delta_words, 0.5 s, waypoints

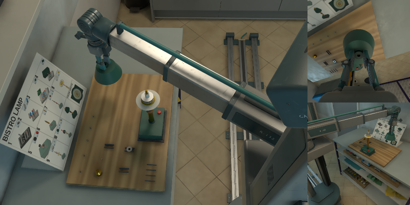R -280 963 799, 0 100 0, 47 0 88, 23. Base. Camera 1218, -7 85 53, 100 8 0

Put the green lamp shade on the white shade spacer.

R right 126 up 125 near 125 tipaway 0 close 10 B500500500
